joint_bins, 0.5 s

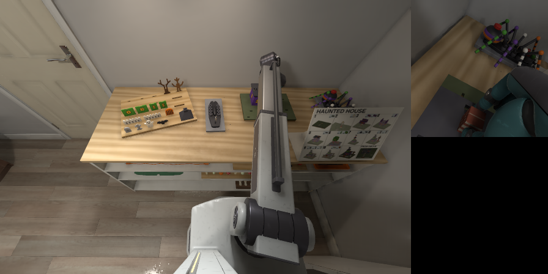R joints 12 91 268 -34 -79 90, 822 -262 144, 18 2 -98, -9 -100 -4, 0, tips 19 35 122, 22 67 123, 6 29 74, -8 26 70, -17 29 63. Torso joints 613. Base. Head 0 57. Camera 24 170 800, 54 0 -84, 0 -100 0

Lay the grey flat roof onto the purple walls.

128 124 128 128 131 130 0 128 128 128 128 128 128 128 128 128 128 128 128 128 128 128 128 128 128 128 128 128
